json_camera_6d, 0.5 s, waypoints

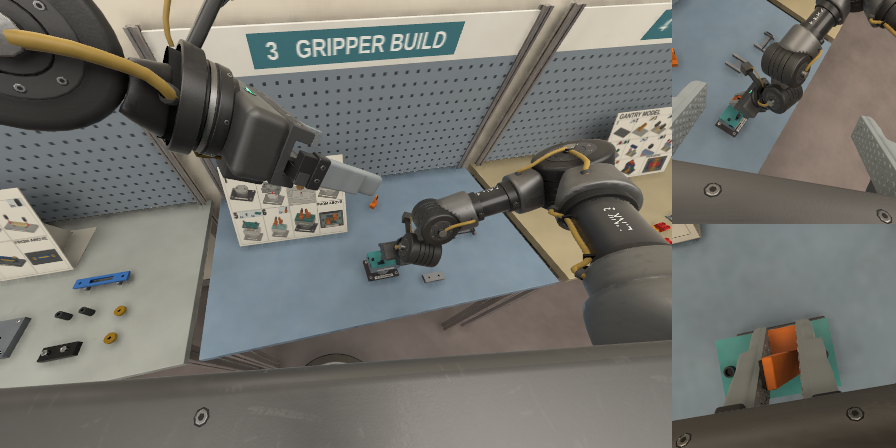R 172 77 723, -10 8 99, 98 -15 11, 19. L 0 -76 254, 72 6 69, 52 61 -60, 110. Base. Camera 1608, 0 -59 -80
{"right": {"position": [0.172, 0.077, 0.723], "rotation": [-0.163, -0.984, 0.066, 0.982, -0.155, 0.112], "gripper": 0.019}, "left": {"position": [0.000, -0.076, 0.254], "rotation": [0.455, -0.789, -0.414, 0.520, 0.612, -0.596], "gripper": 0.110}, "base": [0.000, 0.000, 0.000]}

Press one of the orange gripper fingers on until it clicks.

{"right": {"position": [0.173, 0.081, 0.728], "rotation": [-0.163, -0.985, 0.066, 0.982, -0.155, 0.112], "gripper": 0.000}, "left": {"position": [0.000, -0.076, 0.254], "rotation": [0.456, -0.788, -0.414, 0.520, 0.613, -0.595], "gripper": 0.110}, "base": [0.000, 0.000, 0.000]}
